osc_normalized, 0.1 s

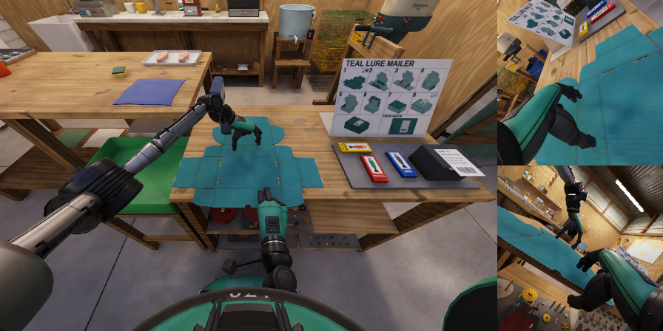R 350 -46 14, 66 -1 -75, 75 0 66, 57, tips 15 11 124, 24 83 125, 6 83 125, -10 40 66, -21 39 60. L 600 8 41, 3 -2 -100, -36 93 -3, 83, tips 15 2 125, 24 -95 126, 6 -96 126, -10 -40 66, -21 -39 60. Base. Head 0 46. Camera 116 0 495, 64 0 -77, 0 -100 0

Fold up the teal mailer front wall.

[0.000, 0.000, 0.000, 0.000, 0.000, 0.000, -0.20, 0.000, 0.000, 0.000, 0.000, 0.000, 0.000, 0.000, 0.000, 0.000, 0.000, 0.000, 0.000, 0.000, 0.000, 0.000, -0.002, -0.007, -0.042, 0.002, 0.007, -0.009, -0.73, 0.000, 0.000, 0.000, 0.000, 0.000, 0.000, 0.000, 0.000, 0.000, 0.000, 0.000, 0.000, 0.000, 0.000, 0.000, 0.000, 0.000, 0.000, 0.000, 0.000]
